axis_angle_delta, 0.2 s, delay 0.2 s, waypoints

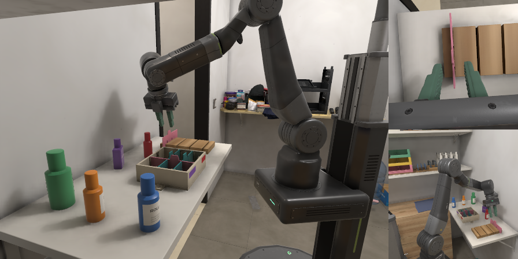R 526 -128 98, -17 -37 -91, -91 42 0, 30. Camera 518 708 284, -11 -96 -25, -99 11 0

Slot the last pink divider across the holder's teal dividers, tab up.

position: 0.0 -0.6 -0.5; rotation: 0.05 0.12 -0.99 1.4
